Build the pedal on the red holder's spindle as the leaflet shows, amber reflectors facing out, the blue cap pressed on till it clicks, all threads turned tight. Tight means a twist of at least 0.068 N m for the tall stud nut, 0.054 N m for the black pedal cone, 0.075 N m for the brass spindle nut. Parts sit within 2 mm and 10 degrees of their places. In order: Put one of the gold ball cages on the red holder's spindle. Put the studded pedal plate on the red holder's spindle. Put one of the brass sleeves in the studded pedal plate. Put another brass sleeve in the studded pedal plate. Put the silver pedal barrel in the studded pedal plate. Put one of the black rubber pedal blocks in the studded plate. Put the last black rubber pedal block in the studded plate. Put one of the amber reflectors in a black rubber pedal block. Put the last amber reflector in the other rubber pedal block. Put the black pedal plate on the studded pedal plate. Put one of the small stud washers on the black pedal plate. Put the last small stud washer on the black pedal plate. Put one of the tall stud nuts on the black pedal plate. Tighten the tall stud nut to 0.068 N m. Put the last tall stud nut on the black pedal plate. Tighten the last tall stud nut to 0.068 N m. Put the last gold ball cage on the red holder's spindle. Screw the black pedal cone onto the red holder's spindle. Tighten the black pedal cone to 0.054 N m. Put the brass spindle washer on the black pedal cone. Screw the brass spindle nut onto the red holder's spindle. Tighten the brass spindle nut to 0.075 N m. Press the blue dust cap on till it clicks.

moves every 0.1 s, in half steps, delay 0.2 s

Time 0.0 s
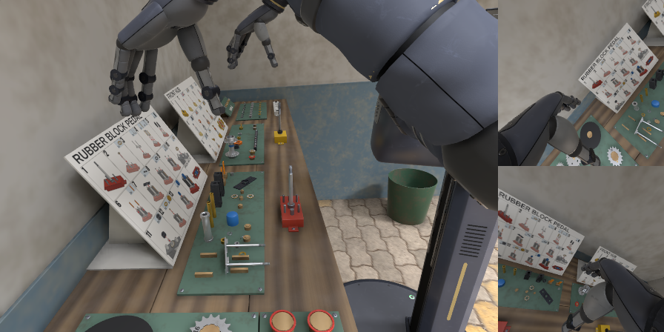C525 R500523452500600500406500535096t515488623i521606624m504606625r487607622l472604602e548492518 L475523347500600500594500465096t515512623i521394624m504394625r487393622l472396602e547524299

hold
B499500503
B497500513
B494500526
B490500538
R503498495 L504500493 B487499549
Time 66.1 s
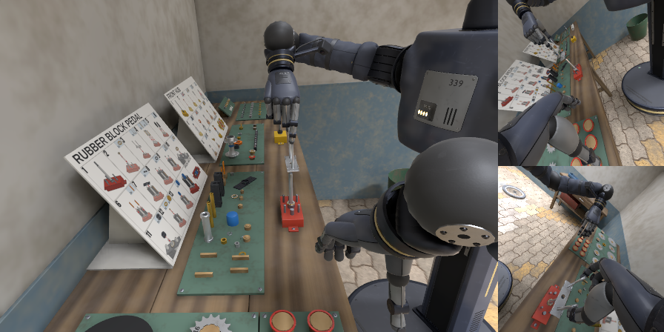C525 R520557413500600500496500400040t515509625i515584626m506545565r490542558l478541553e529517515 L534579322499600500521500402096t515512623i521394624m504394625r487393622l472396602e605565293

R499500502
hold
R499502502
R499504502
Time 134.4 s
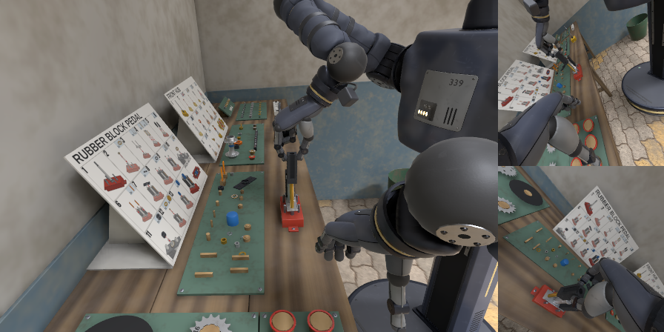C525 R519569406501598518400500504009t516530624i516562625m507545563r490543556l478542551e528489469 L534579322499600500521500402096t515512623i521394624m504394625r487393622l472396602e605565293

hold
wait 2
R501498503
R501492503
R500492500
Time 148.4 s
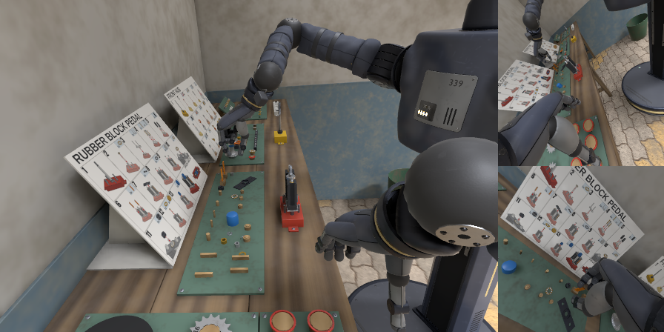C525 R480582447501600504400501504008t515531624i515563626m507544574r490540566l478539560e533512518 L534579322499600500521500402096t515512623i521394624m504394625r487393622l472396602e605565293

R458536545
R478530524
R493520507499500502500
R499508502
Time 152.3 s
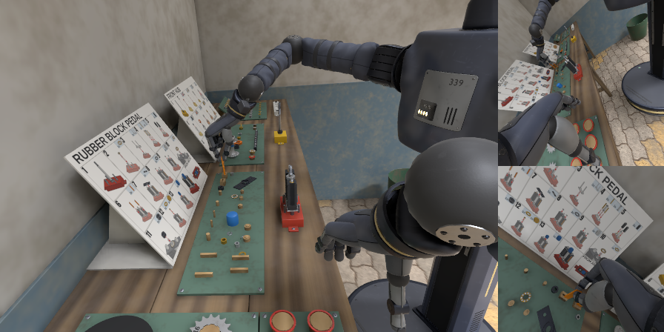C525 R474588456501600499400501497000t515539624i517552626m507544564r490541557l479540552e537522527 L534579322499600500521500402096t515512623i521394624m504394625r487393622l472396602e605565293

R536482473495466497500r499501499e515494514
R537482471495466497500
R537482471493464496500
R536482473494464494500
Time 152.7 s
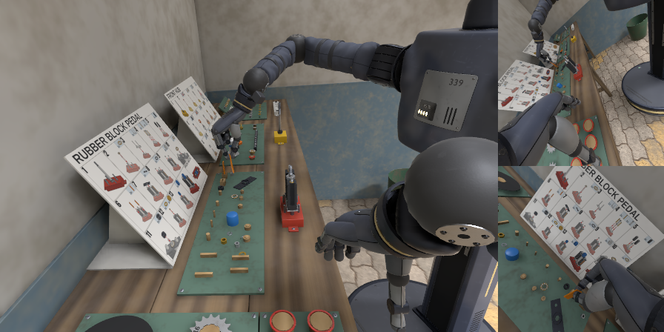C525 R480585451504600497403503476000t515539624i517552626m507545563r490542556l478541551e539521529 L534579323499600500521500402096t515512623i521394624m504394625r487393622l472396602e605565293

R538480474494464494500
R539480472493464496500
R537482471493464496500
R536482473494464494500
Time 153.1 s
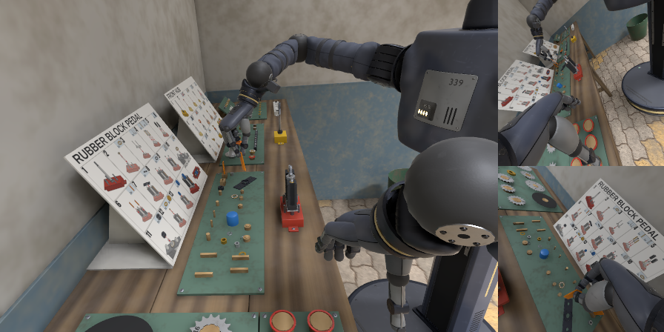C525 R490580444509599494415504447000t515539624i517552626m507545563r490542556l478541551e542521532 L534579323499600500521500402096t515512623i521394624m504394625r487393622l472396602e605565293

R536482473494464494500
R537482471493464496500e498494496
R537482471493464496500e494494491
R537482471496464495500e490494489
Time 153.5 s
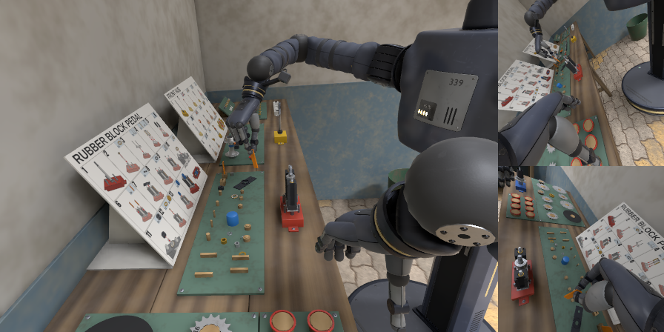C525 R498576438514599493433504426000t515539624i517552626m507545563r490542556l478541551e542521531 L534579323499600500521500402096t515512623i521394624m504394625r487393622l472396602e605565293

R539482472496464495500
R537482471494464494500
R536482473494464494500
R536482473493464496500
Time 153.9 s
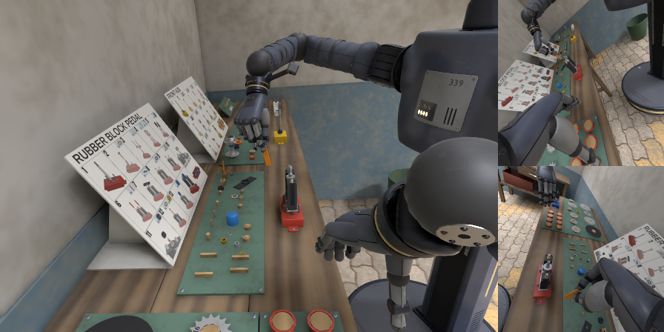C525 R506572431519598494456503410000t515539624i517552626m507545563r490542556l478541551e540520529 L534579322499600500521500402096t515512623i521394624m504394625r487393622l472396602e605565293

R536482473493466496500
R532484475496468495500
R527490479496474495500
R520498484497482498500
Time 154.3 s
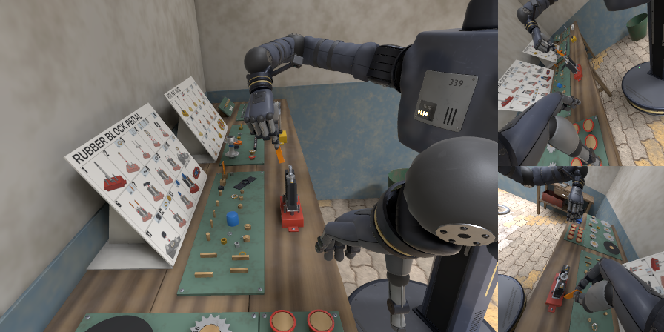C525 R513568426523597495478500403000t515539624i517552626m507545563r490542556l478541551e537520526 L534579323499600500521500402096t515512623i521394624m504394625r487393622l472396602e605565293

R513506491498488499500e494496491
R507514497
R503514499t503511497r500501500l500501499
hold
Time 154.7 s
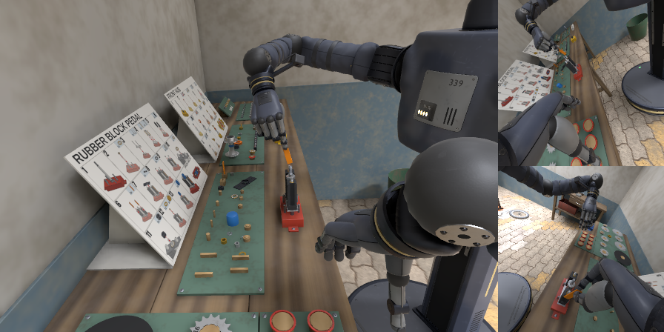C525 R517569423525597497491499400000t515539624i517552626m507545563r490542556l478541551e534520523 L534579322499600500521500402096t515512623i521394624m504394625r487393622l472396602e605565293

R500502500
hold
hold
hold
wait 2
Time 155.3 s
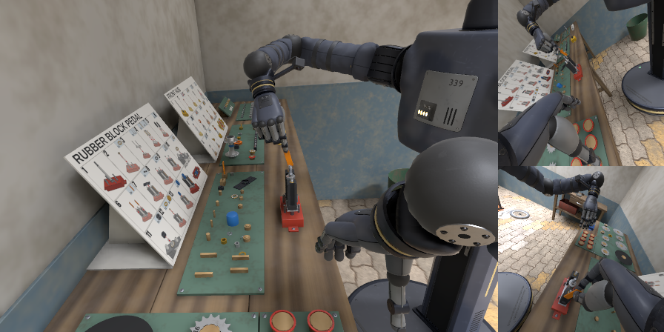C525 R517570423525597497490499400000t516539624i517552626m507545563r490543556l478542551e534521523 L534579322499600500521500402096t515512623i521394624m504394625r487393622l472396602e605565293

R500500500498500499500
R498502499496502500500
R499502497494502499500
R499502497494502499500
R498506499
R500508500
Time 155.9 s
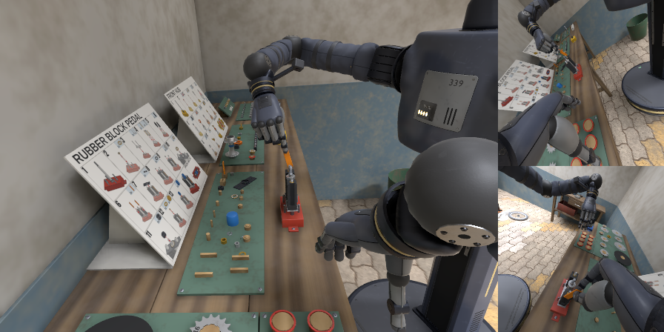C525 R517570423526596494490496401000t516539624i517552626m507545563r490543556l478542551e534522523 L534579322499600500521500402096t515512623i521394624m504394625r487393622l472396602e605565293

R501506498
R500502496
R496500495
R492500497
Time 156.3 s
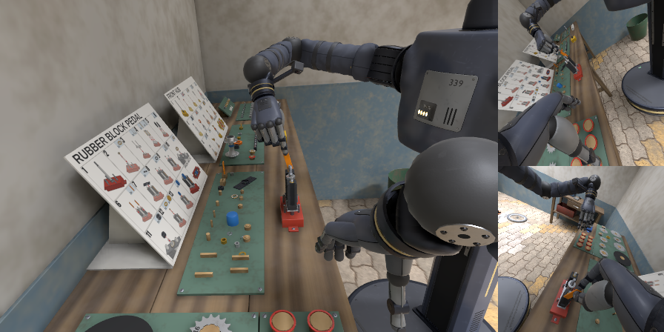C525 R517572422526596492489495401000t516539624i517552626m507545563r490543556l478542551e534522524 L534579322499600500521500402096t515512623i521394624m504394625r487393622l472396602e605565293

R493500500
R497500501
R502502501499500502500
R507504500500500507500
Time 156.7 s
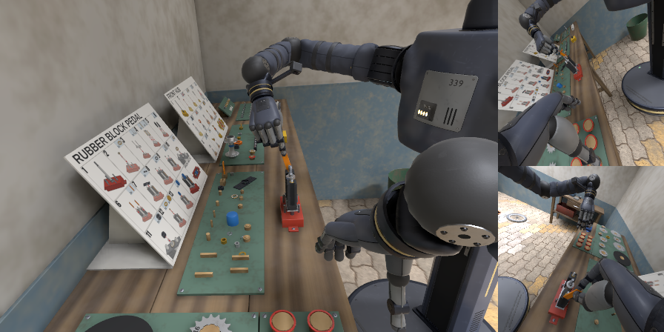C525 R515572422526596492489495401000t516539624i517552626m507545563r490543556l478542551e534523523 L534579322499600500521500402096t515512623i521394624m504394625r487393622l472396602e605565293

R513504501501504517500
R516504501501506524500
R513502501498504518500
hold
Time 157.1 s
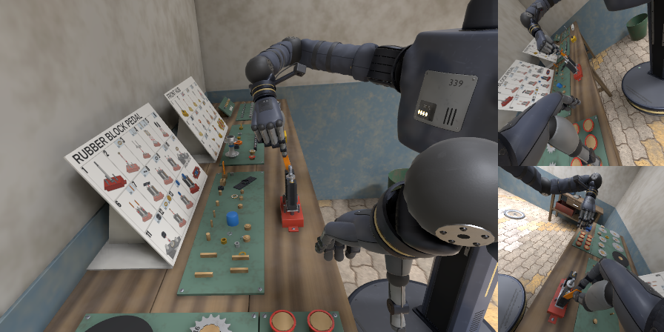C525 R517573422520598492488494401000t516539624i517552626m507545563r490543556l478542551e535522524 L534579322499600500521500402096t515512623i521394624m504394625r487393622l472396602e605565293

hold
hold
hold
hold
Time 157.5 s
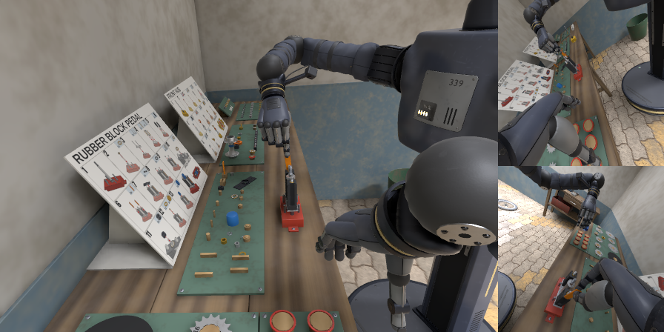C525 R518573422512599491487493401000t516539624i517552626m507545563r490543556l478542551e536522526 L534579323499600500521500402096t515512623i521394624m504394625r487393622l472396602e605565293

R504504500501500506500
R506508501501502510500
R509510501500502514500
R509512501499502516500
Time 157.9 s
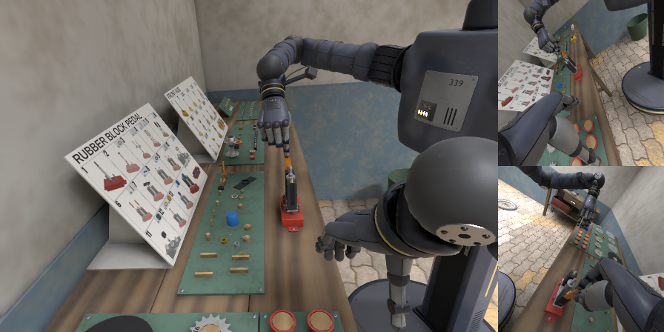C525 R518573422511599492487493401000t516539624i517552626m507545563r490543556l478542551e537521526 L534579323499600500521500402096t515512623i521394624m504394625r487393622l472396602e605565293

R507514500500502512500
R504514500e502492501
Re499494497
hold
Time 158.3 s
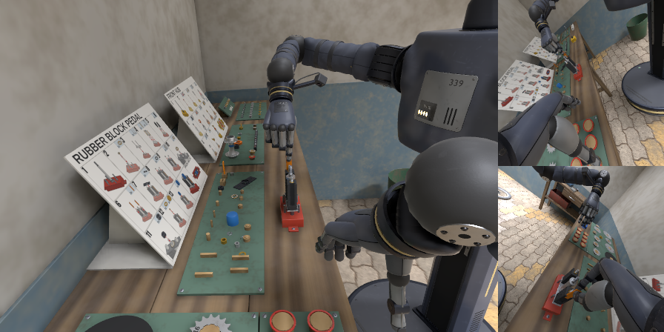C525 R519576422501600492486492401000t516539624i517552626m507545563r490543556l478542551e538521527 L534579323499600500521500402096t515512623i521394624m504394625r487393622l472396602e605565293

hold
Rt501508497i501491497
R500500500t500503499i500497499
Rt500499500i500501500
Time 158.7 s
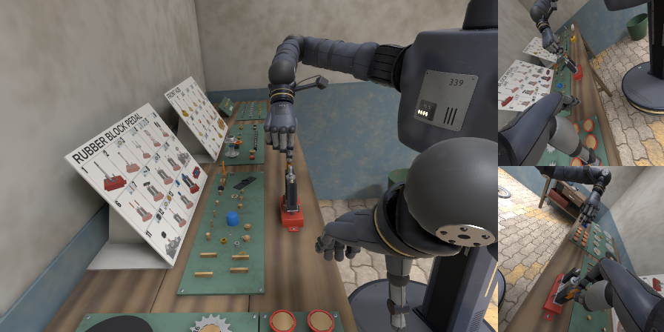C525 R520577422500600492486492401000t516539624i517552626m507545563r490543556l478542551e538521527 L534579323499600500521500402096t515512623i521394624m504394625r487393622l472396602e605565293

Rt500498500i500502500
Rt501497500i500503500
Rt501496500i500504500
Rt500494500i499507500m500498503r500498503l501498503
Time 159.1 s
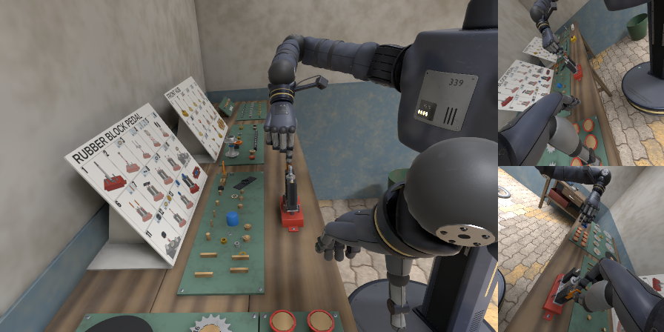C525 R519577422500600492486492401000t515537624i516554626m507545563r490543556l478542551e538521527 L534579322499600500521500402096t515512623i521394624m504394625r487393622l472396602e605565293

Rt499497500m500499504r500497504l500499503
Rm500499507r500499505l501498506
Rm500500504r500500503l500499503
Rr500500502l501498504
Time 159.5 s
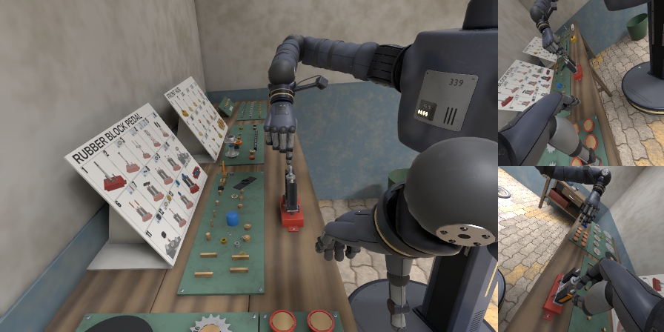C525 R519577422500600492486492401005t515532624i516560626m507544566r490541559l478541553e538521527 L534579322499600500521500402096t515512623i521394624m504394625r487393622l472396602e605565293

Rm499500502r500500502l501499503
Rr500500502
Rm500500502r500500502
Rm500500502r500500502l500500501
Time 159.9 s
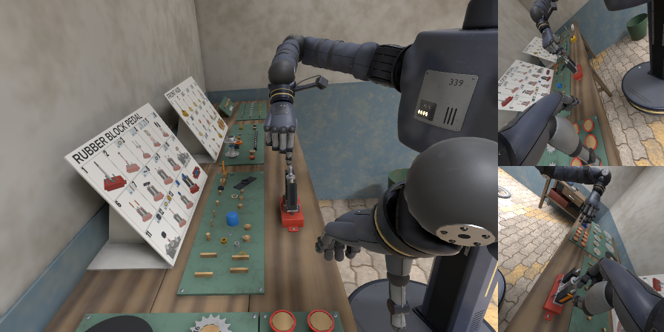C525 R520577422500600492486492401005t515533624i516561626m506544570r490541563l479539558e538521527 L534579322499600500521500402096t515512623i521394624m504394625r487393622l472396602e605565293

R500498500t500498500i500502499m500500502r500500502
R499488502m500500502
R495478504500504500500m500500502
R487484513500512500500
R479496522501520498500
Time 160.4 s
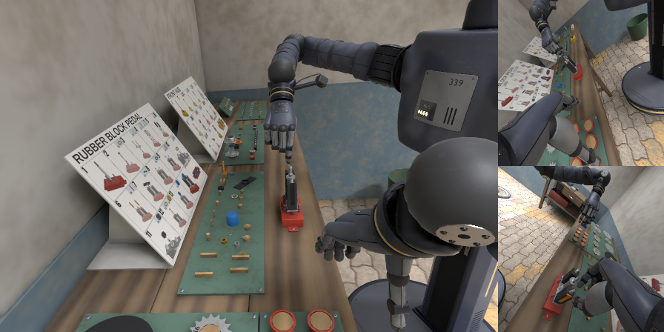C525 R519575422500600492486492401007t515531624i516563625m506544573r490541565l479539559e538521527 L534579322499600500521500402096t515512623i521394624m504394625r487393622l472396602e605565293

R471506531501528498500
R462512538503532499500
R458514540503536499500
R458514540503538499500
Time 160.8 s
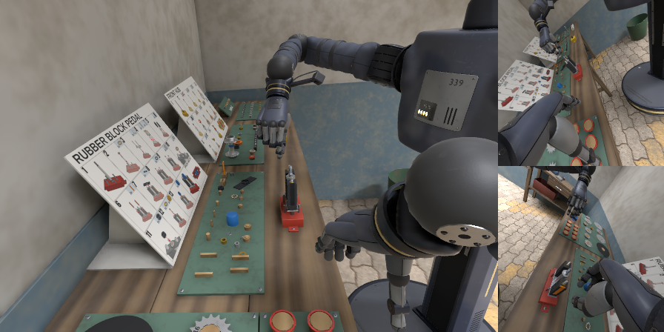C525 R514575428500600492469493405008t515531624i516563625m506544574r490541565l479539559e541521531 L534579322499600500521500402096t515512623i521394624m504394625r487393622l472396602e605565293

R460514541503536499500
R460514541503536499500
R458514540501536498500
R457514542501538498500e510500506
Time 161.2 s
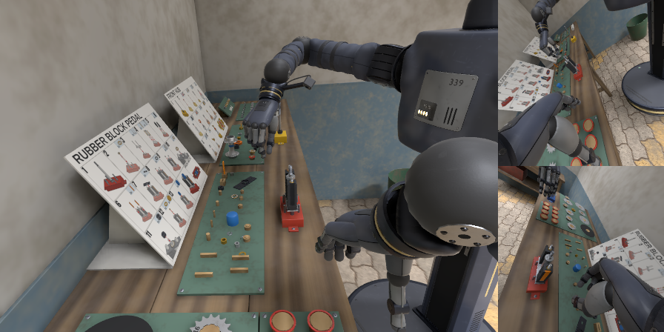C525 R504578438499600494441495419008t515531624i516563625m506544574r490541565l479539559e546524535 L534579322499600500521500402096t515512623i521394624m504394625r487393622l472396602e605565293

R457512542503538499500
R458512540503536499500
R460514538503536499500
R458514540503536499500
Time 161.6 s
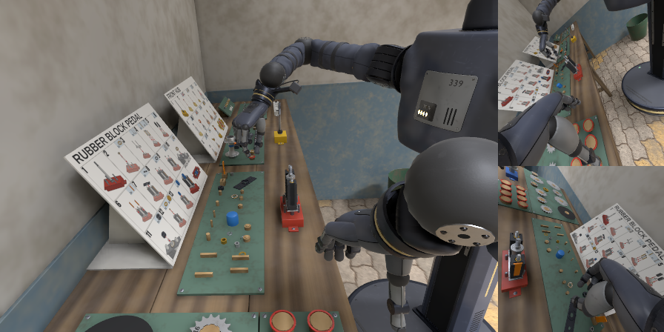C525 R496581446499600495423496436008t515531624i516563625m506544574r490541565l479539559e548524537 L534579322499600500521500402096t515512623i521394624m504394625r487393622l472396602e605565293

R458512540503536499500
R460512541503536499500
R460514541503536499500
R458514540503538499500
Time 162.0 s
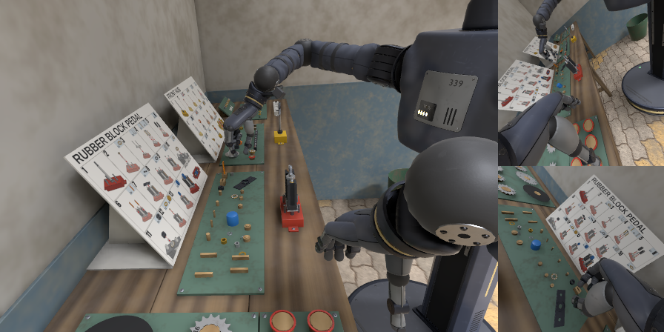C525 R485584456499600497407498463008t515531624i516563625m506544574r490541565l479539559e548525537 L534579323499600500521500402096t515512623i521394624m504394625r487393622l472396602e605565293

R458514540503538499500
R458514540503536499500e487496490
R463512536503532499500e485492486
R470510529503526499500
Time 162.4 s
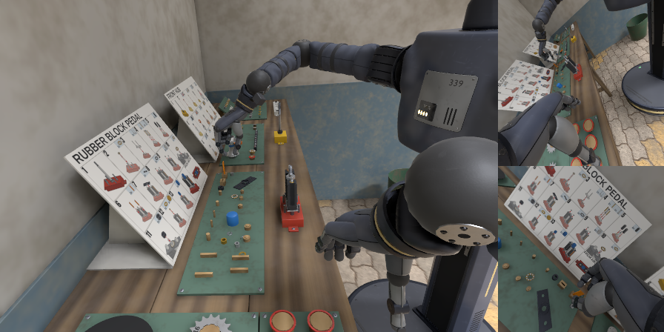C525 R477587464500600499401499487008t515531624i516563625m506544574r490541565l479539559e546526536 L534579323499600500521500402096t515512623i521394624m504394625r487393622l472396602e605565293

R482514517502516501500
R492520509500508500500
hold
R500504500
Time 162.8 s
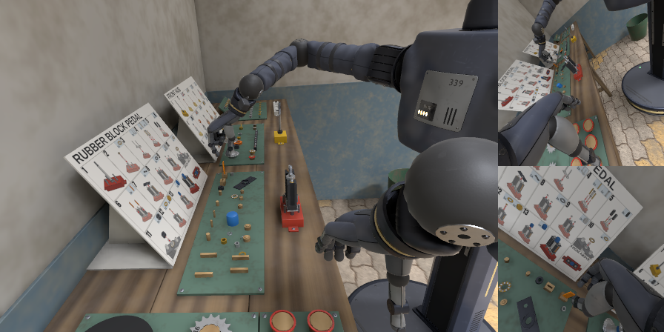C525 R472590469500600500400500503008t515531624i516563625m506544574r490541565l479539559e543525533 L534579322499600500521500402096t515512623i521394624m504394625r487393622l472396602e605565293

hold
hold
R500500500
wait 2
R500508500
R500516500500502500500
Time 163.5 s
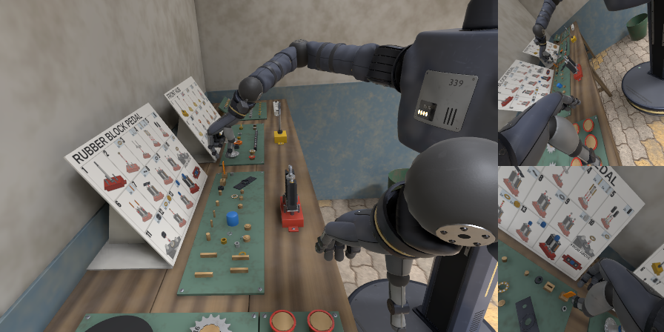C525 R472592470500600500400500504008t515531624i516563625m506544574r490541565l479539559e543526533 L534579322499600500521500402096t515512623i521394624m504394625r487393622l472396602e605565293

R500522500
R500524500
R500520500
R500514500
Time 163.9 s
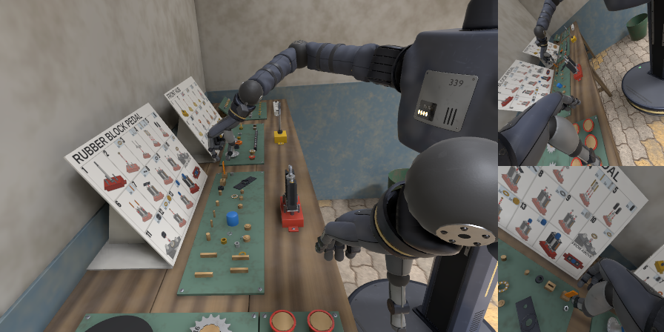C525 R472595469500600500400500505008t515531624i516563625m506544574r490541565l479539559e542527533 L534579322499600500521500402096t515512623i521394624m504394625r487393622l472396602e605565293

hold
hold
hold
Rt500505500i500497501
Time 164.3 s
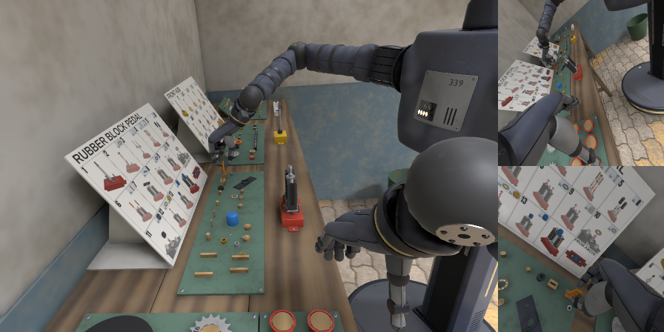C525 R472598469500600500400500505008t515531624i516563625m506544574r490541565l479539559e542527532 L534579322499600500521500402096t515512623i521394624m504394625r487393622l472396602e605565293

hold
Rt500505500i500496500
Rt500505500i500494500
Rt500505500i500494500
Rt500505500i501494500
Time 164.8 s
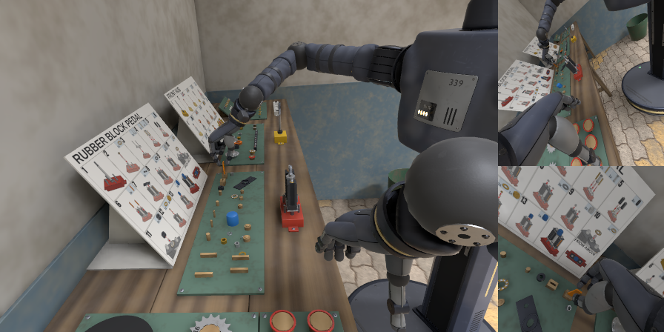C525 R472598469500600500400500505002t515535624i516560626m506543574r490541565l479539559e542527532 L534579322499600500521500402096t515512623i521394624m504394625r487393622l472396602e605565293

Rt500505500i501494499
Rt500502499
Rt501506497i501493497m500500499r500500499l500501499
Rt501510496i502489496m500500497r500500497l501500497
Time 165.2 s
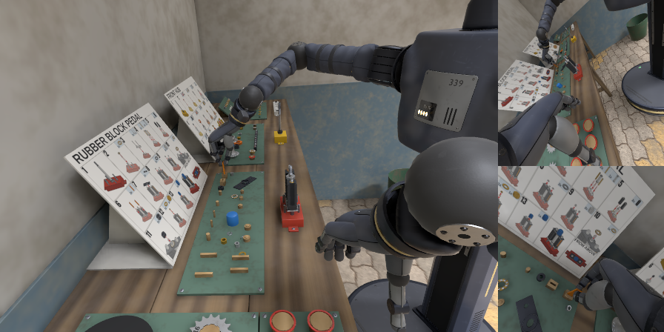C525 R472598469500600500400500505000t515539625i516555626m506543574r490541565l479539559e542527532 L534579322499600500521500402096t515512623i521394624m504394625r487393622l472396602e605565293

hold
Rm500500497r500500497l501501497
Rm500500497r500500497l501501497
Rt501510496m500500497
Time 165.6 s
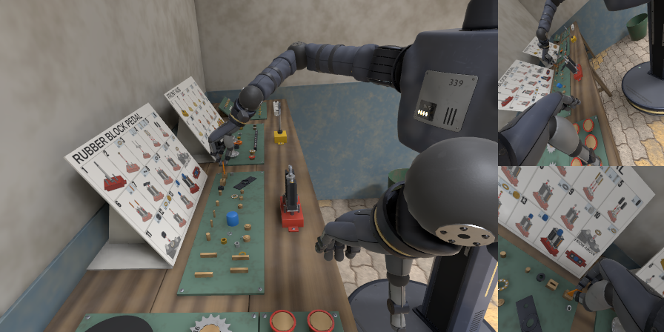C525 R472598470500600500400500505000t515540624i517553626m506544571r490541563l479539557e542527532 L534579323499600500521500402096t515512623i521394624m504394625r487393622l472396602e605565293

Rm500500497r500500497l500500498
R500496500
R500486500m500500497r500501497l500500498
R500476500
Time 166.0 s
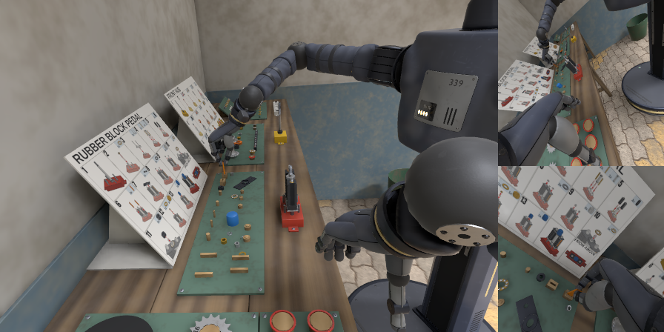C525 R472598470500600500400500505000t515540624i517553626m506544568r490541560l479540554e542527532 L534579323499600500521500402096t515512623i521394624m504394625r487393622l472396602e605565293

R500470500
R503468499m500501497r500501498l500501499
R503466495500496500500
R508468486498490499500
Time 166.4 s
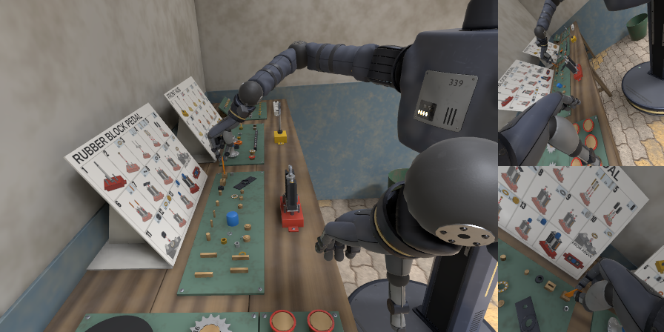C525 R472593470500600500400500505000t515540624i517553626m506544565r490541557l479540552e543527533 L534579323499600500521500402096t515512623i521394624m504394625r487393622l472396602e605565293

R515472479498484499500e507486504
R522472469498478496500
R528464459496472495500
R531460454493466496500
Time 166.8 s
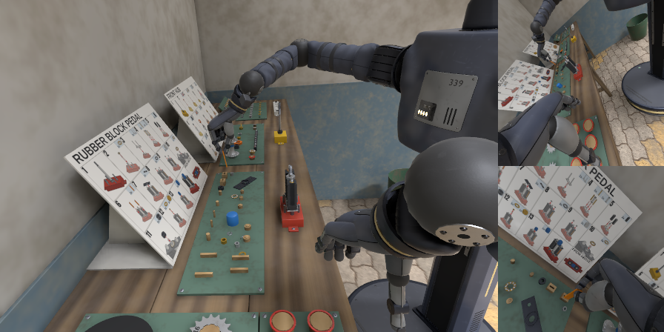C525 R474586466501600499400501496000t515540624i517553626m506545563r490542556l478541551e544524534 L534579323499600500521500402096t515512623i521394624m504394625r487393622l472396602e605565293

R532460452493464496500
R533458450494464494500
R535456448493464496500t502509497r499501500l500501500
R535458448493464496500
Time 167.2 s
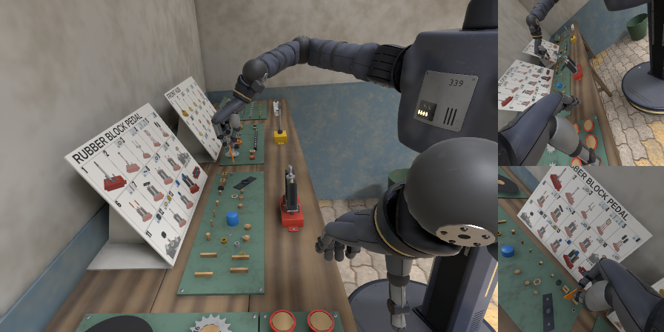C525 R481577456505600496404503471000t515540624i517553626m506545563r490542556l478541551e544522534 L534579323499600500521500402096t515512623i521394624m504394625r487393622l472396602e605565293

R533460450496464495500
R532460449494464494500e488480485
R533464447493464496500e487478483
R536470447493464496500
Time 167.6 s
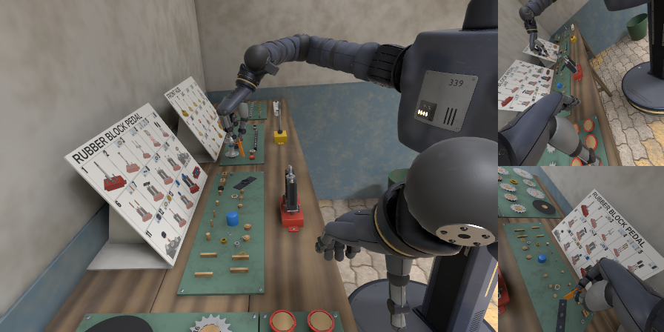C525 R488569446509599494414505449000t515540624i517553626m506545563r489543556l478542551e543520532 L534579323499600500521500402096t515512623i521394624m504394625r487393622l472396602e605565293

R539478444494464494500
R539486442494464494500
R540494440493464496500
R540500440493466496500
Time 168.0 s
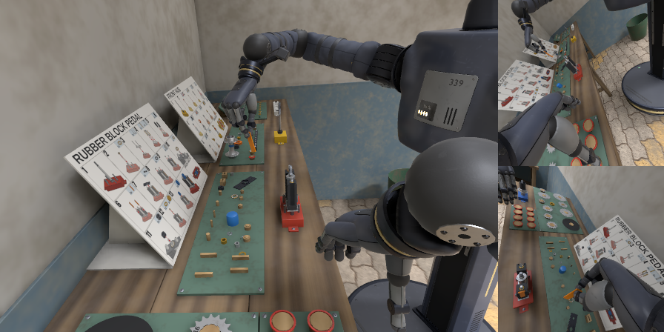C525 R497562432515599493434505425000t515540624i517553626m506545563r489543556l478542551e538516526 L534579323499600500521500402096t515512623i521394624m504394625r487393622l472396602e605565293

R540502440493466496500
R540506440494464494500e471498460
R540512440494464494500
R536514442493466496500
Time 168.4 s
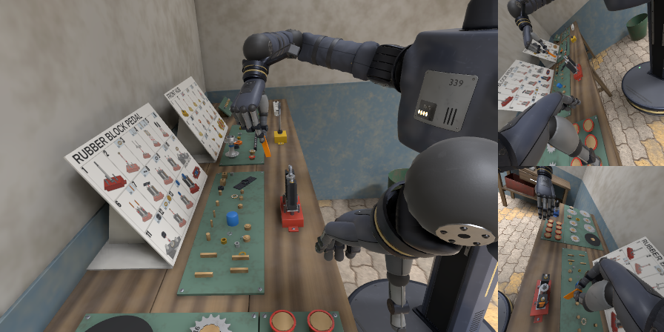C525 R505562421519598493454503411000t515540624i517553626m506545563r489543556l478542551e533517521 L534579323499600500521500402096t515512623i521394624m504394625r487393622l472396602e605565293

R533516450495470497500
R527516460495476497500
R521516471497482498500
R513520482498488499500
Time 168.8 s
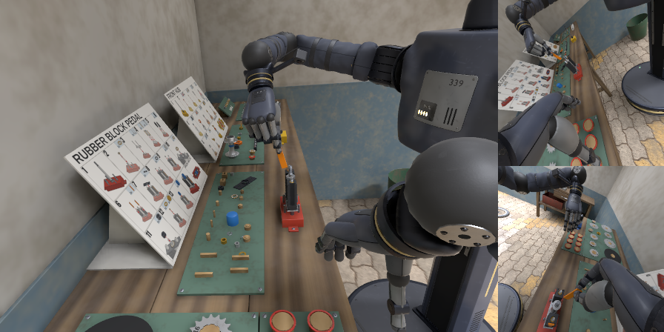C525 R514565407524597495480500402000t515540624i517553626m506545563r489543556l478542551e525519509 L534579322499600500521500402096t515512623i521394624m504394625r487393622l472396602e605565293

R505520492t503509497i501490496
R502516497
R502510501498500499500
hold
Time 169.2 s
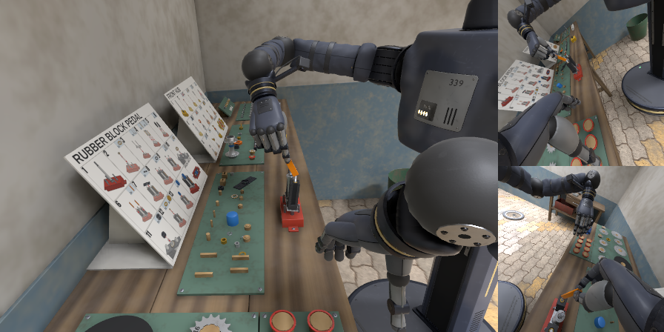C525 R516569403525597496488499401000t515540624i517553626m506545563r489543556l478542551e524521507 L534579322499600500521500402096t515512623i521394624m504394625r487393622l472396602e605565293

hold
hold
hold
hold
